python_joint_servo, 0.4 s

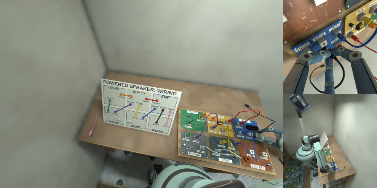R joints 65 52 96 52 58 -147, 327 -376 82, 48 43 -76, 57 51 65, 4, tips 0 -6 144, 11 5 145, -12 5 146. Torso joints 316. Base. Camera 37 224 754, 53 11 -84, 20 -98 0
arm.servo_j([1.140, 0.907, 1.680, 0.906, 1.016, -2.572])
arm.gripper.move(0.004)
arm.move_thumb(0.000, -0.006, 0.144)
arm.move_index(0.011, 0.005, 0.145)
arm.move_middle(-0.012, 0.005, 0.146)
torso.move(0.316)
base.move(0.000, 0.000, 0.000)

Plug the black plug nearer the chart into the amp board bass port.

arm.servo_j([1.132, 0.920, 1.687, 0.916, 0.983, -2.509])
arm.gripper.move(0.003)
arm.move_thumb(0.000, -0.004, 0.144)
arm.move_index(-0.012, 0.000, 0.132)
arm.move_middle(0.012, 0.002, 0.132)
